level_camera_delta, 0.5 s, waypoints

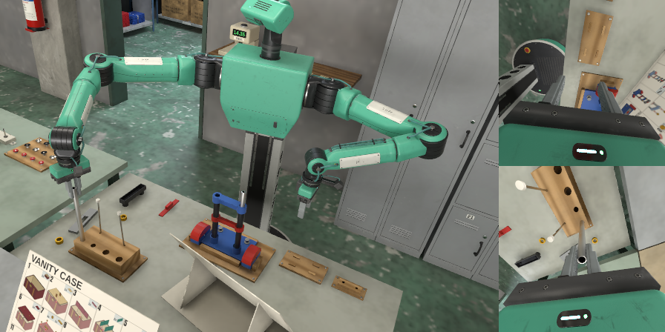R -493 866 1059, 0 100 0, -67 0 -74, 15. L 291 901 1112, -1 100 1, -46 0 -89, 60. Base. Camera 1141, 6 55 83, 99 -10 0

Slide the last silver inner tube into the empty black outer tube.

R509428502500500500485 L500500500 B500500500
